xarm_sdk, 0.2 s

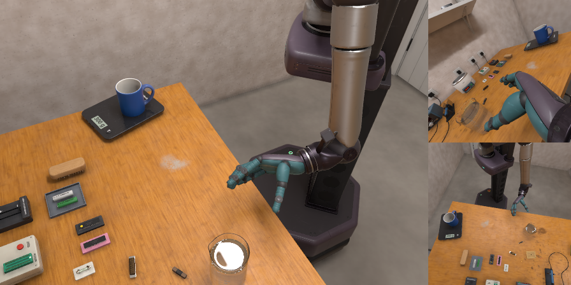R 124 562 125, 28 89 -35, 95 -30 2, 96, tips 15 -12 123, 21 105 124, 4 107 125, -13 107 122, -27 104 103. Camera 57 1057 808, 21 -66 -72, -95 -32 1
arm.set_servo_cartesian([124.2, 561.5, 124.8, 176.5, -69.3, 76.1])
arm.set_gripper_position(850)
arm.move_thumb(15.2, -12.5, 122.8)
arm.move_index(21.4, 105.3, 124.4)
arm.move_middle(4.0, 106.7, 125.5)
arm.move_ring(-12.7, 106.7, 121.7)
arm.move_little(-27.4, 103.7, 102.6)

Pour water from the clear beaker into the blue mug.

arm.set_servo_cartesian([91.3, 607.2, 105.1, 179.1, -73.9, 63.2])
arm.move_thumb(15.3, -13.3, 122.6)
arm.move_index(21.3, 105.3, 124.5)
arm.move_middle(4.0, 106.8, 125.5)
arm.move_ring(-12.6, 106.6, 121.7)
arm.move_little(-27.6, 105.0, 102.2)
